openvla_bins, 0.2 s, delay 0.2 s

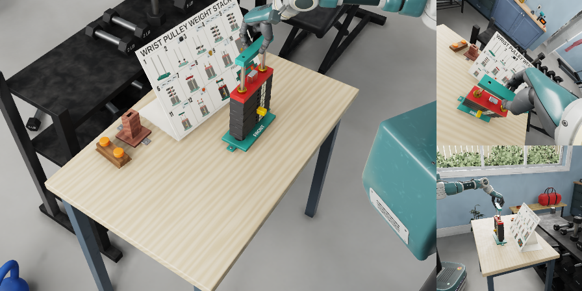R 98 -262 1299, -3 67 74, -83 -44 36, 22, tips 15 28 124, 23 65 125, 5 65 125, -10 43 56, -22 42 51. Base. Camera 1108, 0 -67 -75

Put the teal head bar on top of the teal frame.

127 129 128 128 128 128 20 128 128 128 128 128 128 128 128 128 128 128 128 128 128 128 128 128 128
